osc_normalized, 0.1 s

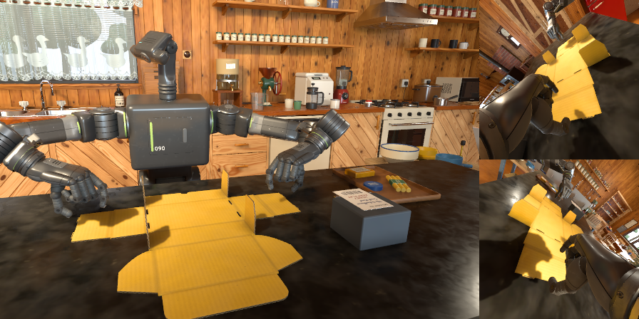R 523 -237 46, 5 25 -97, 19 95 26, 41, tips 15 8 118, 15 86 119, 6 43 75, -10 40 66, -21 39 59. L 521 247 46, 6 -25 -97, -21 94 -26, 41, tips 16 -8 118, 15 -86 119, 6 -43 75, -10 -40 66, -21 -39 59. Base. Camera 1272 -116 353, -92 29 -27, 30 95 1

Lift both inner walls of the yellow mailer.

[0.001, 0.007, -0.031, 0.000, 0.000, -0.007, 0.14, 0.000, 0.000, 0.000, 0.000, 0.000, 0.000, 0.000, 0.000, 0.000, 0.000, 0.000, 0.000, 0.000, 0.000, 0.000, 0.007, -0.002, -0.032, 0.000, 0.000, 0.000, 0.13, 0.000, 0.000, 0.000, 0.000, 0.000, 0.000, 0.000, 0.000, 0.000, 0.000, 0.000, 0.000, 0.000, 0.000, 0.000, 0.000, 0.000, 0.000]
